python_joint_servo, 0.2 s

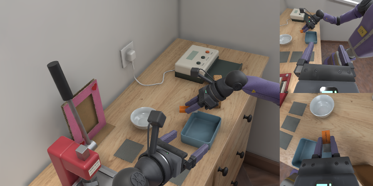R joints 27 35 -18 104 -138 59 0, 473 -164 74, 71 33 -63, 42 -91 -1, 21. L joints 49 49 -20 93 133 -89 124, 350 125 251, -16 -96 -24, -99 15 8, 68. Torso joints 324. Camera 180 510 727, 46 -63 -62, -84 -53 -9
right.servo_j([0.474, 0.615, -0.313, 1.812, -2.402, 1.038, -0.006])
right.gripper.move(0.021)
left.servo_j([0.858, 0.851, -0.356, 1.627, 2.315, -1.559, 2.164])
left.gripper.move(0.068)
torso.move(0.324)

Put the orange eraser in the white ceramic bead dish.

right.servo_j([0.665, 0.458, -0.411, 1.553, -2.483, 0.999, -0.035])
right.gripper.move(0.015)
left.servo_j([0.858, 0.851, -0.355, 1.627, 2.316, -1.559, 2.164])
